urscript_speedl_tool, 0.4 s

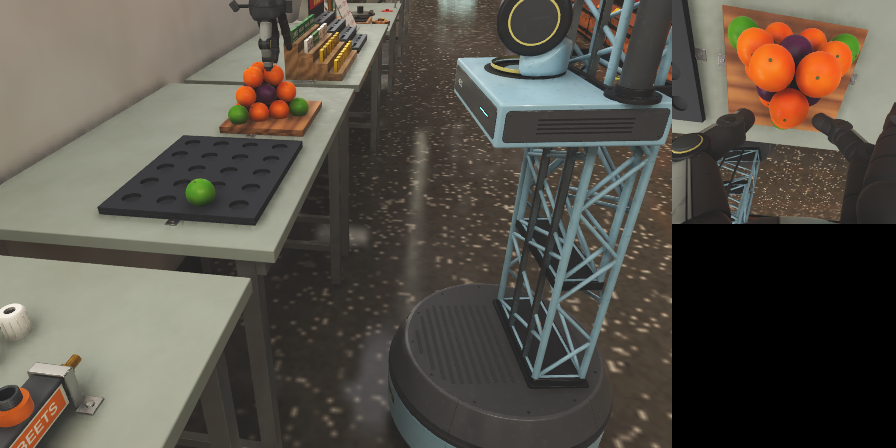R -186 319 1464, -1 100 0, 8 0 100, 69, tips 0 -47 176, 30 122 160, 0 45 178, -30 121 160. Camera 1318, -1 51 86, 100 2 0

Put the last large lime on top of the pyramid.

speedl(in_tool([0.023, -0.248, -0.047, -0.02, 0.00, -0.08]), a=5)
rq_move(139)
set_thumb([0.000, 0.000, 0.000])
set_index([0.000, 0.002, -0.002])
set_middle([0.000, 0.000, 0.000])
set_ring([0.000, 0.002, -0.003])
